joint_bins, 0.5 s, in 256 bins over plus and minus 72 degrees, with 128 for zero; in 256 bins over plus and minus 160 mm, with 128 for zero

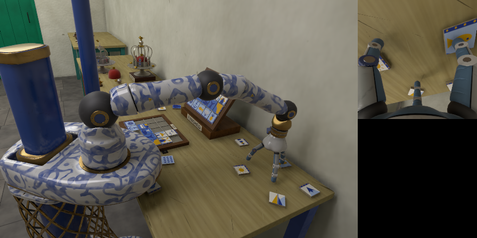R joints -32 74 -10 41 10 68 45, 614 301 25, -4 -3 -100, 94 -34 -3, 142, tips 0 -82 147, 72 41 146, -71 41 147. Torso joints 584. Base. Camera 423 -533 626, -20 86 -47, 97 25 4

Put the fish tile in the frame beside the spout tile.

127 109 128 169 128 107 123 255 128 128 128 127 128 129 128 128 128 128 128 128 128
